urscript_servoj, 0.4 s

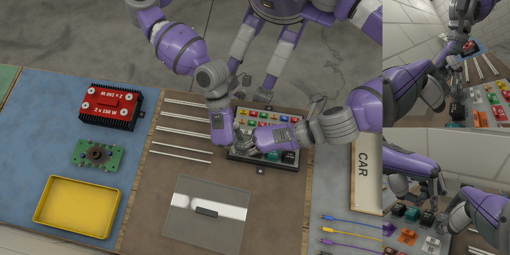R joints 127 12 -95 90 -115 47 -100, 554 176 70, -11 43 -89, 95 32 3, 13, tips 15 28 124, 15 66 125, 6 45 63, -11 43 56. L joints 128 73 -95 105 123 -39 -32, 542 208 99, 15 -32 -94, -60 72 -34, 0, tips 21 -44 81, 17 -48 125, 6 -43 74, -10 -40 66. Torso joints 325. Base. Camera 800 255 827, -27 -28 -92, -54 84 -9
servoj([2.2166, 0.2119, -1.6602, 1.5789, -2.0119, 0.8258, -1.7394]) # right
rq_move(221) # right
set_thumb([0.015, 0.028, 0.124]) # right
set_index([0.015, 0.066, 0.125]) # right
set_middle([0.006, 0.045, 0.063]) # right
set_ring([-0.011, 0.043, 0.056]) # right
servoj([2.2397, 1.2710, -1.6503, 1.8314, 2.1434, -0.6870, -0.5655]) # left
rq_move(255) # left
set_thumb([0.021, -0.044, 0.081]) # left
set_index([0.017, -0.048, 0.125]) # left
set_middle([0.006, -0.043, 0.074]) # left
set_ring([-0.010, -0.040, 0.066]) # left
set_torso([0.325])
set_base([0.000, 0.000, 0.0000])

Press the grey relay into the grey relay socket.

servoj([2.1990, 0.2141, -1.6580, 1.5687, -1.9996, 0.8148, -1.7385]) # right
rq_move(255) # right
set_thumb([0.016, 0.038, 0.122]) # right
set_index([0.017, 0.057, 0.123]) # right
set_middle([0.006, 0.045, 0.062]) # right
set_ring([-0.010, 0.043, 0.056]) # right
servoj([2.1991, 1.2309, -1.6623, 1.8330, 2.1069, -0.6255, -0.5466]) # left
set_base([0.000, 0.000, -0.0003])
